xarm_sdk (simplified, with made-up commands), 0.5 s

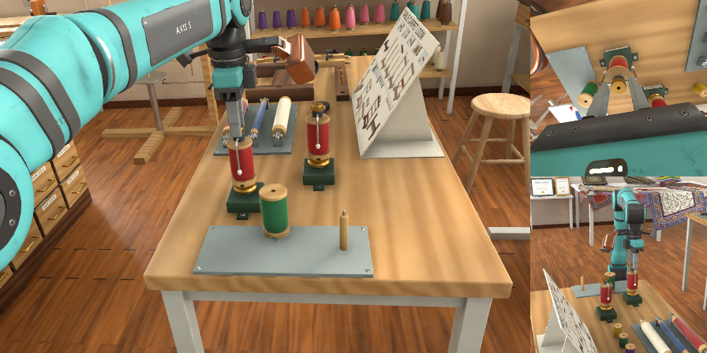R 859 31 177, 0 0 -100, 95 30 0, 34. Camera 163 -327 512, 79 35 -50, 36 -93 -8
arm.set_servo_cartesian([858.9, 31.4, 176.7, -179.9, 0.1, 107.5])
arm.set_gripper_position(262)

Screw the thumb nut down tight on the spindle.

arm.set_servo_cartesian([859.0, 31.3, 177.2, -180.0, 0.0, 175.3])
